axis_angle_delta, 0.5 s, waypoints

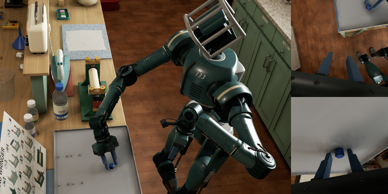R 521 83 885, -15 51 -85, -96 -29 0, 38. L 350 292 1127, 27 1 -96, -55 -82 -16, 34. Base. Camera 952 1141 2286, -36 -67 -65, -91 40 9

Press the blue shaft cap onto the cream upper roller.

right position: 0.1 0.0 -0.2; rotation: -0.20 -0.96 -0.21 0.1; gripper: 1.0
base: 0.0 0.0 0.0
